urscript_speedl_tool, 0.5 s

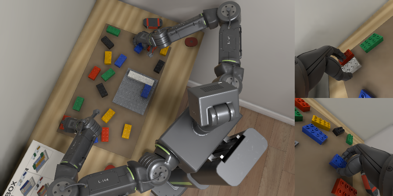R 92 1314 645, 0 100 0, -81 0 58, 27, tips 13 19 104, 20 58 105, 5 58 105, -9 36 47, -18 35 43. L -198 1297 237, 0 100 0, 95 0 -31, 45, tips 12 -11 104, 19 -68 105, 5 -68 105, -8 -34 55, -18 -33 50. Base. Camera 1346, 9 96 27, 100 -10 0

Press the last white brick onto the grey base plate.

speedl(in_tool([0.016, -0.012, -0.067, 0.00, 0.00, -0.41]), a=5) # right
rq_move(216) # right
set_thumb([0.000, 0.000, 0.000]) # right
set_index([0.000, 0.000, 0.000]) # right
set_middle([0.000, 0.000, 0.000]) # right
set_ring([0.000, 0.000, 0.000]) # right
set_little([0.000, 0.000, 0.000]) # right
speedl(in_tool([0.001, 0.006, 0.026, 0.00, 0.00, 0.00]), a=5) # left
rq_move(145) # left
set_thumb([0.001, -0.011, 0.000]) # left
set_index([0.000, 0.009, 0.001]) # left
set_middle([0.000, 0.009, 0.000]) # left
set_ring([-0.002, -0.002, 0.001]) # left
set_little([0.000, 0.002, 0.001]) # left
set_base([0.000, 0.000, 0.000])
